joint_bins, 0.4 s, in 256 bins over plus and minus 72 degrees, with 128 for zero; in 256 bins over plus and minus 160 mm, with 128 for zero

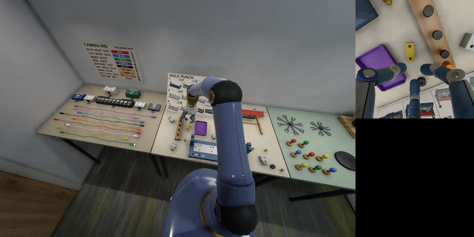R joints -15 48 7 84 -5 48 -10, 565 179 86, -2 1 -100, 84 54 -1, 25, tips 0 -24 146, 17 10 145, -16 9 145. Torso joints 573. Base. Camera 14 165 790, 61 11 -79, 18 -98 0

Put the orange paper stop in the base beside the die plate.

120 145 130 94 123 146 120 51 128 130 128 127 128 128 128 128 128 128 128 128 128
